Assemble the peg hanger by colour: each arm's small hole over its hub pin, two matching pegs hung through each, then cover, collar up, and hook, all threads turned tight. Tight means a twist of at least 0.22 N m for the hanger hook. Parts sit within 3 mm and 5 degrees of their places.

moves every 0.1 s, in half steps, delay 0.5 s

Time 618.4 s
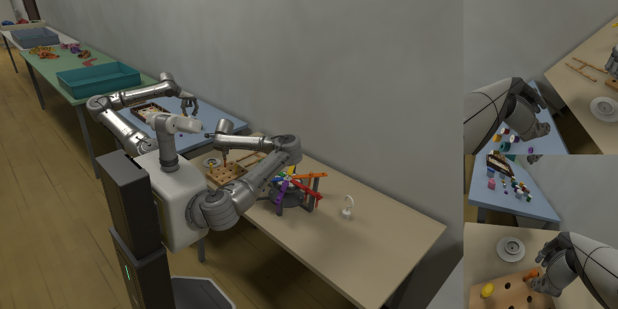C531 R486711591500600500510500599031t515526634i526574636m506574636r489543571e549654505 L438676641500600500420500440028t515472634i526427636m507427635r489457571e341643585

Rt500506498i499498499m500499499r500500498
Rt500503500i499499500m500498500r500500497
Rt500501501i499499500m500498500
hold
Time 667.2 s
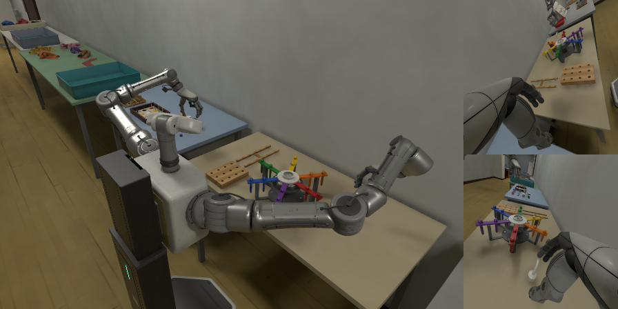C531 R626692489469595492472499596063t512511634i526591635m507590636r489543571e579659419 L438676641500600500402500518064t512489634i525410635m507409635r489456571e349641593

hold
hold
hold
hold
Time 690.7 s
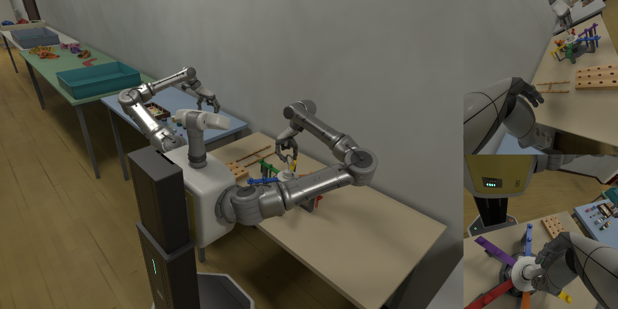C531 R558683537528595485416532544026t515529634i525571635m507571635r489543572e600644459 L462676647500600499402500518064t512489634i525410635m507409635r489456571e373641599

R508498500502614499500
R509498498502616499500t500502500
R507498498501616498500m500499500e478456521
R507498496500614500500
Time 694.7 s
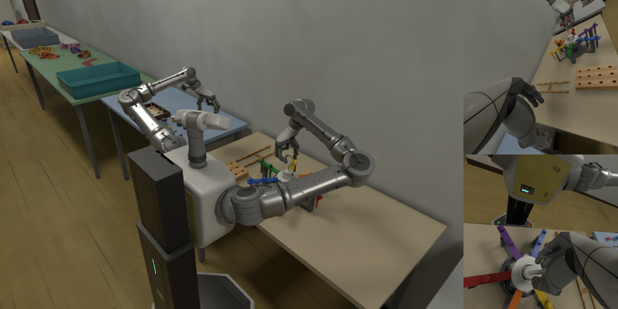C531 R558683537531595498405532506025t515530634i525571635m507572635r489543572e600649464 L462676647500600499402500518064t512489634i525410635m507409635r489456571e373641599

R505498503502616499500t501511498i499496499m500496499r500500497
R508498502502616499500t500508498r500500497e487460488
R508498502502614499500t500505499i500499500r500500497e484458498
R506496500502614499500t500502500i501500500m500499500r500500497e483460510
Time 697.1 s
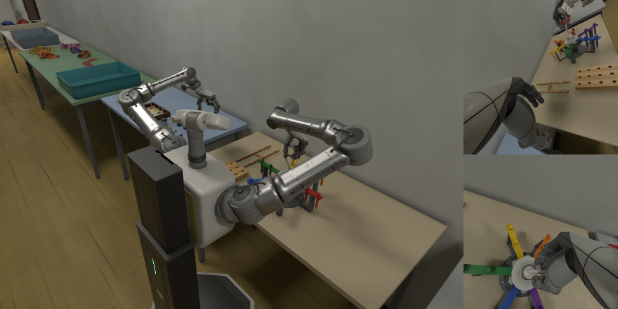C531 R559680539470595490590531530023t515531634i526570635m507571635r489544570e591622457 L462676647500600499402500518064t512489634i525410635m507409635r489456571e373641599

R494494492499386502500
R494498490499386502500
R494498490499386502500
R497500489499386502500e507536537
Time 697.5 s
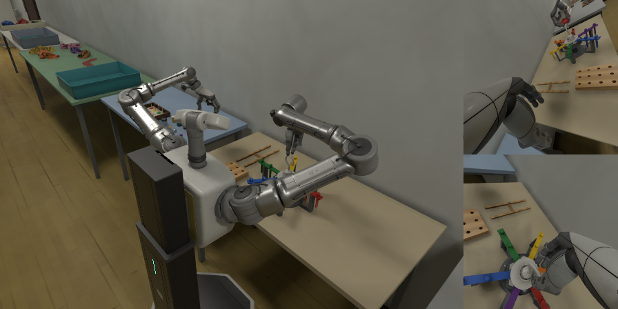C531 R558675539489595471535531588026t515530634i526572635m507572635r489544571e595628451 L462676647500600499402500518064t512489634i525410635m507409635r489456571e373641599

R499502489499386502500e503534542
R501508490500386500500e501536550
R501516490498388499500e499538551
R503524490498402501500
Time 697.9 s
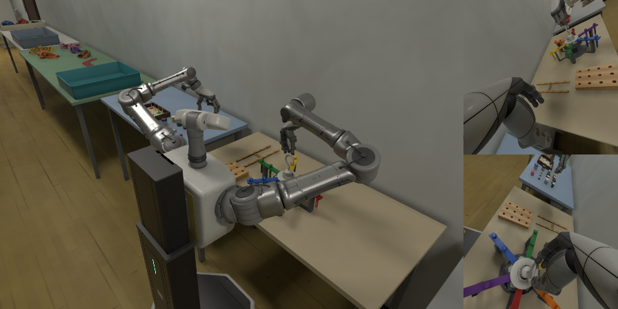C531 R558674538515595473455531584026t515530634i526572635m507572635r489544571e598637453 L462676647500600499402500518064t512489634i525410635m507409635r489456571e373641599

R502530492498424501500e498524532
R502528494498456499500e498506514
R499522496498490499500e498492499
R497514497498530499500
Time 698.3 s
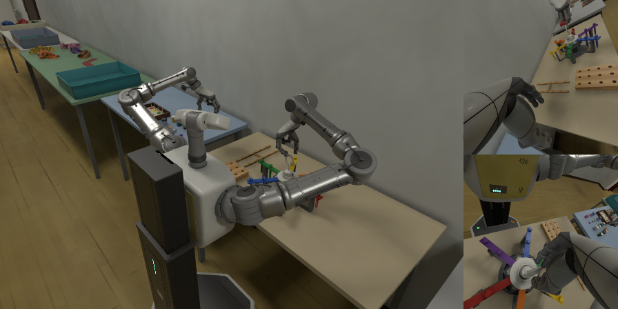C531 R558676537531595495407531520026t515530634i526572635m507572635r489544571e599645461 L462676647500600500402500518064t512489634i525410635m507409635r489456571e373641599

R496506499500562500500
R497500503501588498500
R497498505500608500500e505490464
R497498505502614501500
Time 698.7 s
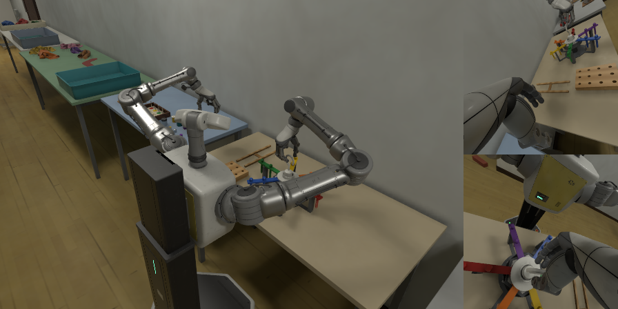C531 R559682537530595508408531476026t515530634i526572635m507572635r489544571e599650467 L462676647500600499402500518064t512489634i525410635m507409635r489456571e373641599

R500500506502616501500
R503498505502616501500
R503498505502614499500t500501500
R505498503502614499500
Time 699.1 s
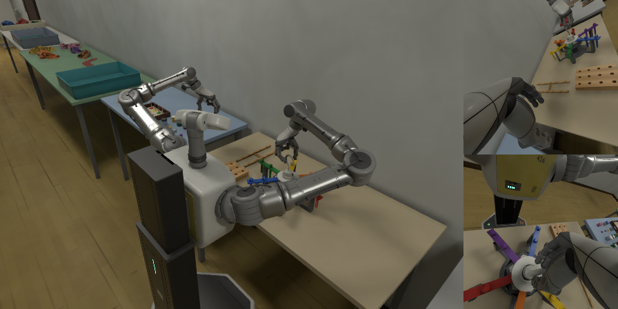C531 R558683537531595491408532524026t515529634i526572635m507572635r489544571e600647462 L462676647500600499402500518064t512489634i525410635m507409635r489456571e373641599

R506498502502614499500t500502500
R508498500502614499500e484456500
R508498500502614501500
R507498498500616500500
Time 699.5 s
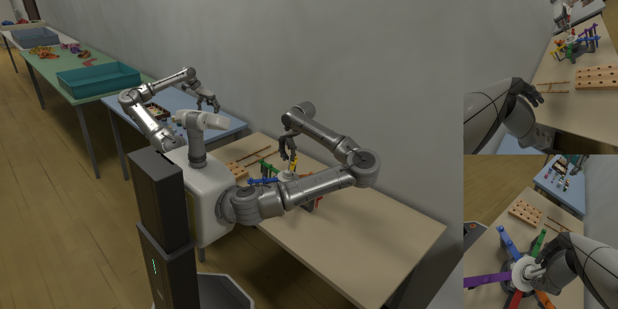C531 R558683538513595471460532586027t515529634i526572635m507572635r489544571e600642454 L462676647500600499402500518064t512489634i525410635m507409635r489456571e373641599

R507498496501614498500t500502499
R508498494501614498500e469448529
R506498491501612498500e466446532
R504496493499594498500m499500500e473462532
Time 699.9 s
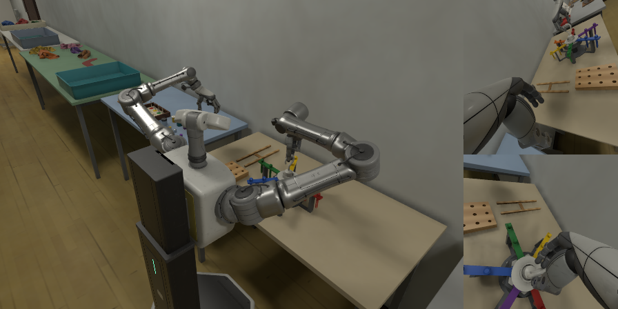C531 R558683539487595472540531586026t515529635i526572635m507572635r489544571e597633451 L462676647500600499402500518064t512489634i525410635m507409635r489456571e373641599

R502498494498570499500e480476528
R501498496500538500500t500502500
R499498496
hold
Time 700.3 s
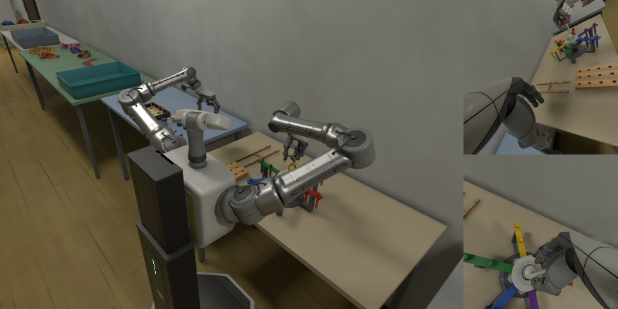C531 R559683539470595492592531524026t515529634i526572635m507572635r489544571e592624455 L462676647500600499402500518064t512489634i525410635m507409635r489456571e373641599

hold
R498494499500474500500m501500500
R498488501500442500500t500502499
R496482501499416502500
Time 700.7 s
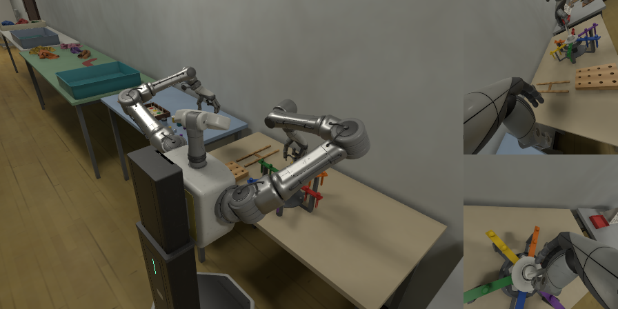C531 R560683539470595506594531484026t515529634i526572635m506572635r489544571e588618459 L462676647500600499402500518064t512489634i525410635m507409635r489456571e373641599

R496476501499396502500t500499500
R493472502500386500500
R492472500502386501500e517528474
R490476497502386501500
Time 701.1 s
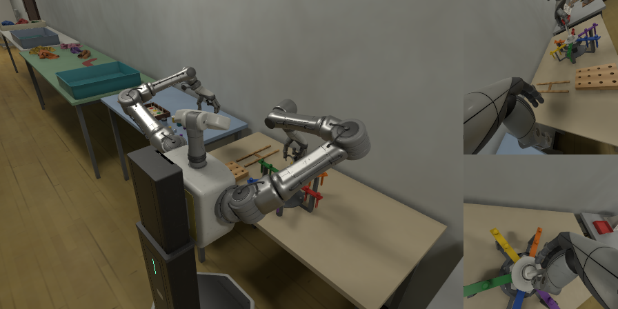C531 R559683539469595501595531497025t515530634i526572635m507572635r489544571e588618459 L462676647500600499402500518064t512489634i525410635m507409635r489456571e373641599

R491482495502386501500
R493490494499386502500
R494496492499386502500
R494498492499386502500
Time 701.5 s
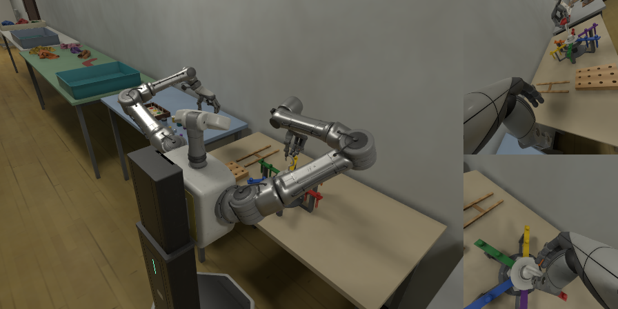C531 R558677539478595478569531565025t515530634i526572635m507572635r489544571e593624453 L462676647500600499402500518064t512489634i525410635m507409635r489456571e373641599

R494498490499386502500e511538528
R495500488499384502500e507534535
R499502487499386502500
R501510490498386501500
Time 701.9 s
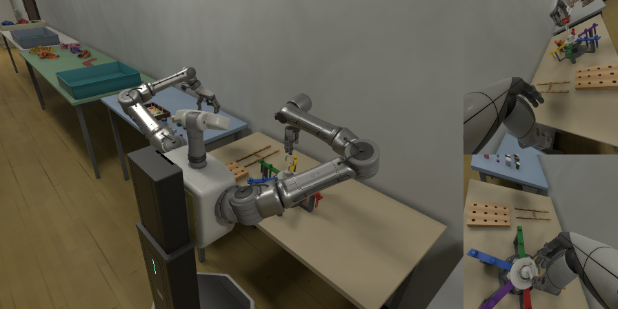C531 R558674538503595469495532595025t515530634i526572635m507572635r489544571e596631451 L462676647500600499402500518064t512489634i525410635m507409635r489456571e373641599

R501516490498388499500
R501524490498402499500
R502530492498424499500e499532535
R502528494498456499500
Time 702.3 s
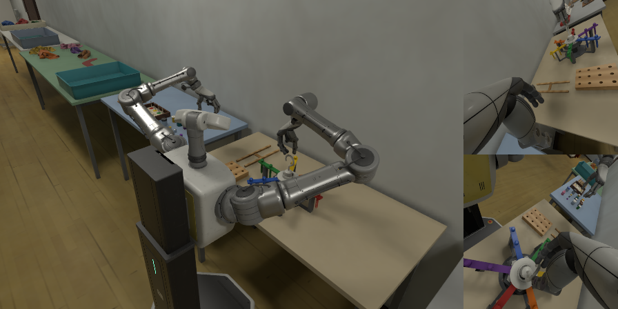C531 R558674537525595482424531557025t515530634i526572635m507572635r489544571e599639456 L462676647500600499402500518064t512489634i525410635m507409635r489456571e373641599

R499522496498490499500
R496514499498530499500
R498506501500564500500
R498502501500588500500
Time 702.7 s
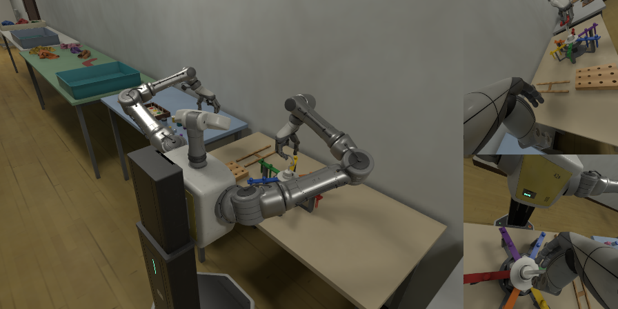C531 R559679537531595505406531487025t515530634i526572635m507572635r489544571e599648465 L462676647500600499402500518064t512489634i525410635m507409635r489456571e373641599

R497498503500606500500
R497498505502614501500e500464454
R498498506502616501500
R503498505502616499500
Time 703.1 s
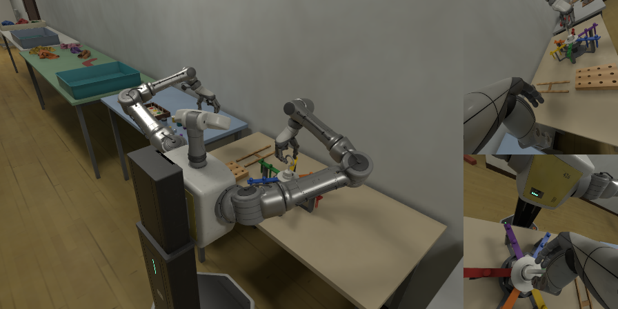C531 R558683537531595503405531491025t515530634i526572635m507572635r489544571e600651466 L462676647500600499402500518064t512489634i525410635m507409635r489456571e373640599

R503498503502614499500m499500500
R505496503502616501500t500501500
R506498502502614501500
R506498500502614499500
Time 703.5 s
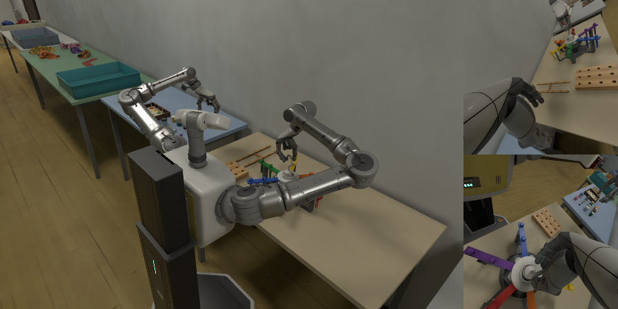C531 R558684537524595479427532561026t515529634i526572635m507572635r489544571e600646458 L462676647500600499402500518064t512489634i525410635m507409635r489456571e373641599

R508498500501616498500
R509498498501616498500
R507498496501616498500e477454525
R506498493501614498500t500502500
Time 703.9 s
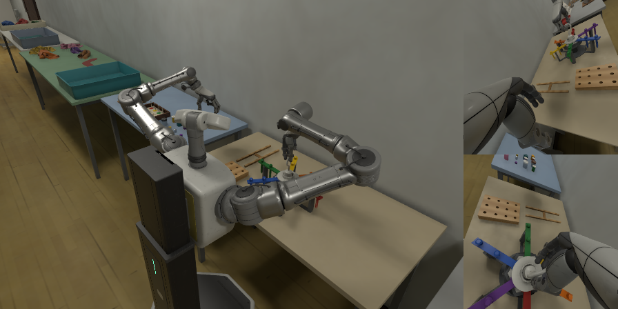C531 R558684538499595468500532595027t515529634i526572635m507572635r489544571e599638452 L462676647500600499402500518064t512489634i525410635m507409635r489456571e373641599

R506498491499610498500
R504498493499594498500m501499500
R502498494498570499500
R502498494498540499500
